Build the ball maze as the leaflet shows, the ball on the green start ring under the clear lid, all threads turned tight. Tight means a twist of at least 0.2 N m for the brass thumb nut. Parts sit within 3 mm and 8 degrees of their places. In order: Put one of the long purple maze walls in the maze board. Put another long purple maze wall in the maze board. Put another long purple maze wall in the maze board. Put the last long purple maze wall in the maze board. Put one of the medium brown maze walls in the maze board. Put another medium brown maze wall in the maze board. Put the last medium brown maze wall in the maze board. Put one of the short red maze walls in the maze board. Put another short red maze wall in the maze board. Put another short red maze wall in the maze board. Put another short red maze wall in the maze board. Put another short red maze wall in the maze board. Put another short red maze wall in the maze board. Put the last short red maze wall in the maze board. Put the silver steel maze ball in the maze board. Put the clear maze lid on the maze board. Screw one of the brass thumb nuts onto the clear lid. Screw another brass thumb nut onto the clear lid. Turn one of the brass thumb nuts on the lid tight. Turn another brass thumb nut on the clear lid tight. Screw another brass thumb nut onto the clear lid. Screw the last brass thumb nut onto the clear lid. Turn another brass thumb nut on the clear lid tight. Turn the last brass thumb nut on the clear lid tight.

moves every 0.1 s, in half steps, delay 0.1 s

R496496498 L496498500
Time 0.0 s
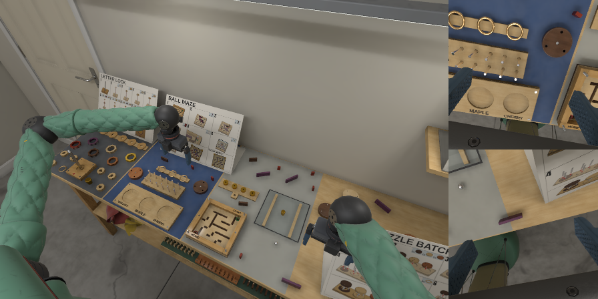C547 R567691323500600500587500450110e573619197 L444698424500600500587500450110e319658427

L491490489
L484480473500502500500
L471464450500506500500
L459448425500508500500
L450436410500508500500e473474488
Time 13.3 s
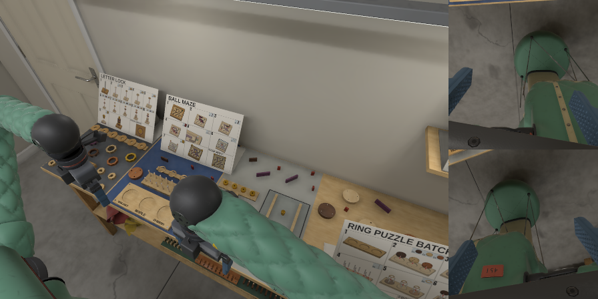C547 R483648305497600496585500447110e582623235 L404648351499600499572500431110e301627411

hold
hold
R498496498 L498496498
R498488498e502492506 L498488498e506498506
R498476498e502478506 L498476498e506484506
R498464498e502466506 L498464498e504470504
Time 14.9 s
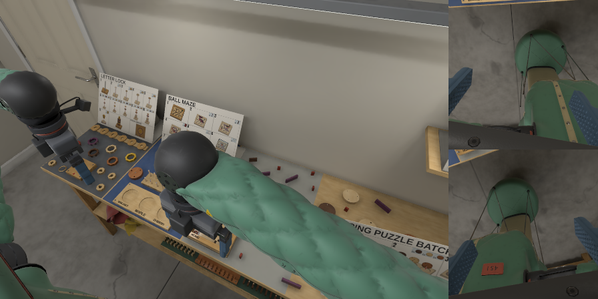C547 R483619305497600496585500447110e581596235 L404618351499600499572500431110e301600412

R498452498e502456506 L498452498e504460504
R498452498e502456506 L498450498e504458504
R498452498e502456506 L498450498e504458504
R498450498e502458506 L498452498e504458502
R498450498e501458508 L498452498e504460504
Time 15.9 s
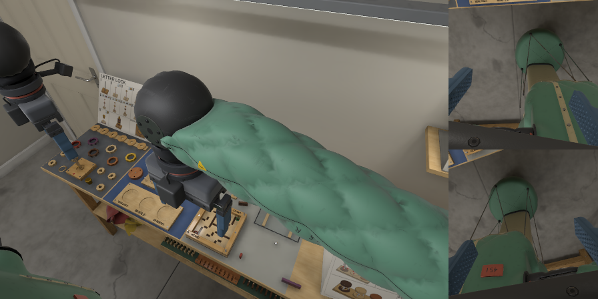C547 R483600305497600496585500447110e582575235 L404600351499600499572500431110e301579412

hold
hold
hold
hold
B501496501
B504486502
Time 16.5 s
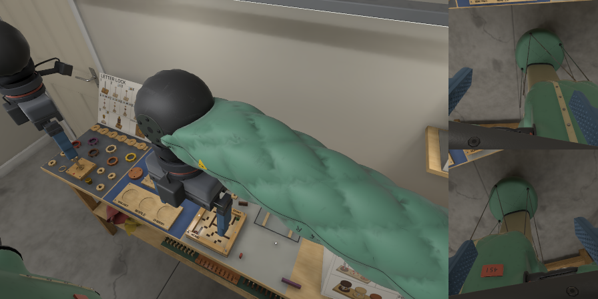C547 R483600305497600496585500448110e582575235 L405600351499600499572500431110e302579411

B508474504
B511463505
B513455506
B514449506
B514449507
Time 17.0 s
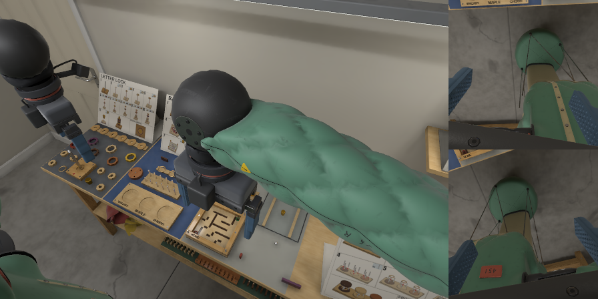C547 R500600302497600496586500449110e602576232 L421600347499600499573500432110e320578406

B514451507
B512459506
B509469504
B506480502
hold
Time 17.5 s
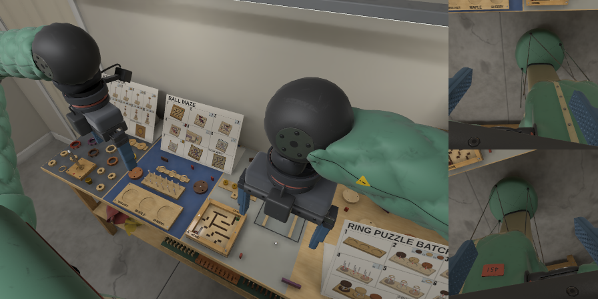C547 R520600299497600496587501451110e621574233 L440600342499600499575500434110e333580398

hold
R494496498
hold
hold
R506500496500500500500
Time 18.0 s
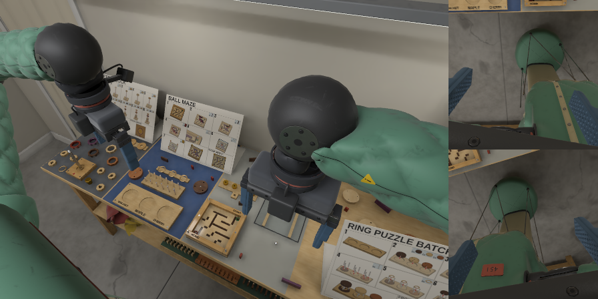C547 R519600299497600496587500451110e622575232 L440599342499600499575500434110e335579399

hold
hold
hold
L504510506500502500500
R496498498 L517524519500504500492
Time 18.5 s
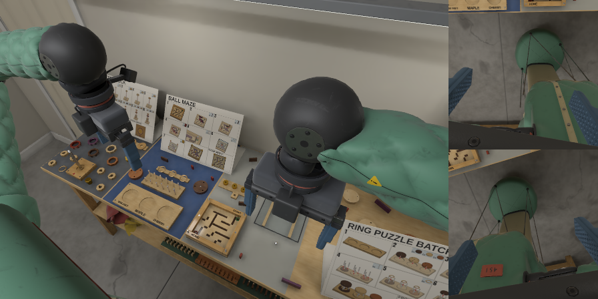C547 R520600299497600496587500451110e622575232 L441600342499600499575500433110e335579399

L536548537500508500500
L553566550500512500486
L562580560500514500500
L564584564502514498494e540556535
L564584564502514498500e540556533
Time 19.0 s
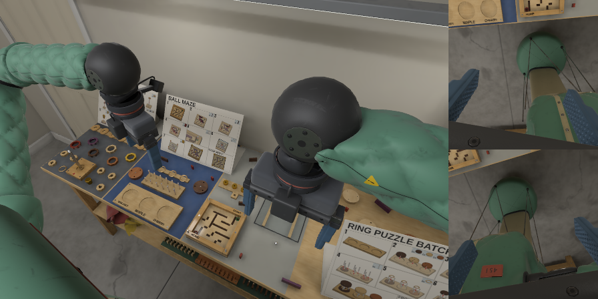C547 R520600299497600496587500451110e622575232 L453615354498600498568500427090e344590407

L562584562502514498493e544556531
L564586562502514498500
L564584562502514498494
L564584564500514498500
L564584566500514498494
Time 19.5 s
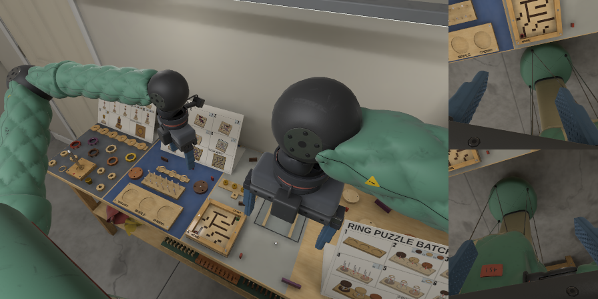C547 R520600299497600496587500451110e622575232 L471640372499600498558500418077e355604414

L564584566502514498500e547550519
L564584564502514498494
L564582562502514498500
L562582564502514498493
L564586566502514498500
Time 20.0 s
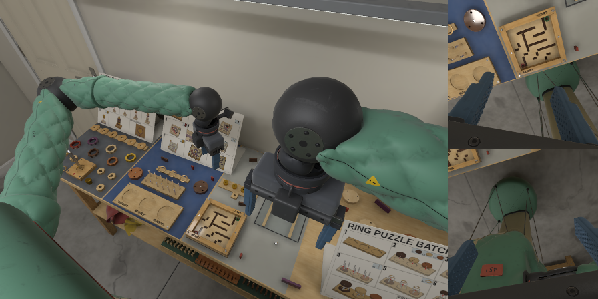C547 R520600299497600496587500451110e622575232 L487660388499600499548500412058e367617419

L562582566502514498494e551546512
L564584566502514498500e557546510
L564582566502514498494e560542508
L564584564502514498500e560546508
L564584566500514498494e564550504
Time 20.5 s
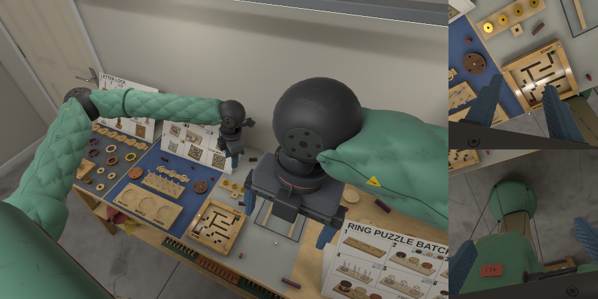C547 R520600299497600496587500451110e622575232 L504683405499600499536500407046e380628421

L564582566500514496500e562550502
L562582566502512496493e564544500
L564582566502514498500
L564580566502514498494
L564582566502514498500
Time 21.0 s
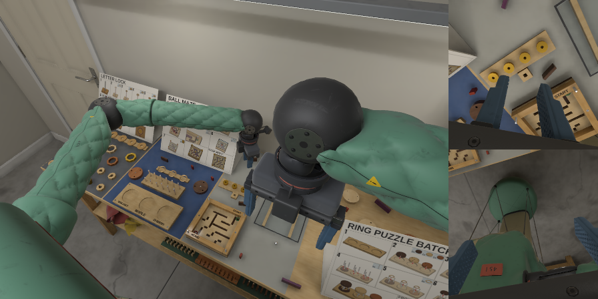C547 R520600299497600496587500451110e621575232 L521705422499600499524499403027e396639421

L562584564502514498496e581544489
L554576558502512498500
L547566549502510498500
L528548532502506498500
L513530517
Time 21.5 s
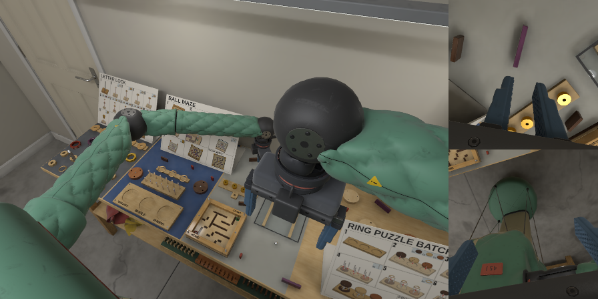C547 R521600299497600496587500451110e621575232 L536727436499600499513499401023e412649419

L501512508
hold
L498496500
hold
hold
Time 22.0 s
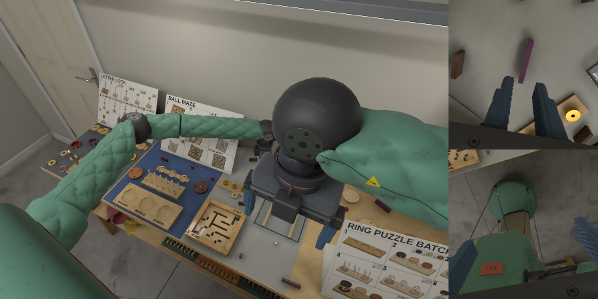C547 R520600298497600496587500451110e621575232 L536729438500600500513500401023e413650418

hold
hold
L498496498
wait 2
L498496500
hold
L498508498
